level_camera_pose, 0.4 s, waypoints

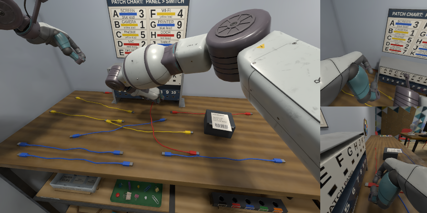R -32 385 627, 16 85 51, 96 -1 -28, 3, tips 25 40 133, 27 70 136, 9 56 78. L -313 142 550, 51 83 24, 41 1 -91, 17, tips 24 -32 133, 26 -85 135, 8 -55 93. Base. Head -5 34. Camera 459, 0 56 83, 100 0 0
R492596407516585551596499472003t500500500i500500500m500500500 L422536387551583524541501409017t500500500i500500500m500500500 B500500500 E500500

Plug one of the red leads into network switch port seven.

R492597410514585550597499475000t500505498i501494497 L422535387551583524542501409017i499500500m501500500
